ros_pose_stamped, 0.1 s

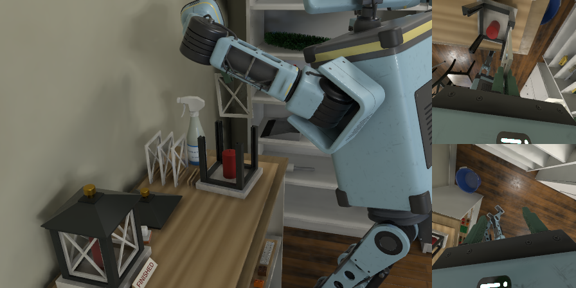R 301 -503 339, 0 0 -100, -50 -87 0, 77. L 458 131 357, -31 -10 -95, 31 -95 0, 5. Base. Camera -410 1116 783, 62 -65 -45, -74 -67 -5
right_pose: {position: {x: 0.3010, y: -0.5029, z: 0.3387}, orientation: {x: 0.966, y: -0.258, z: 0.003, w: 0.001}}
right_gripper: {position: 0.0767}
left_pose: {position: {x: 0.4579, y: 0.1312, z: 0.3570}, orientation: {x: 0.974, y: 0.154, z: -0.162, w: 0.027}}
left_gripper: {position: 0.0052}
base: {forward: 0.0000, left: 0.0000, turn_left: 0.000}

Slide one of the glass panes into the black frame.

right_pose: {position: {x: 0.3007, y: -0.5028, z: 0.3386}, orientation: {x: 0.966, y: -0.258, z: 0.003, w: 0.001}}
left_pose: {position: {x: 0.4586, y: 0.1299, z: 0.3449}, orientation: {x: 0.974, y: 0.152, z: -0.168, w: 0.028}}
left_gripper: {position: 0.0004}
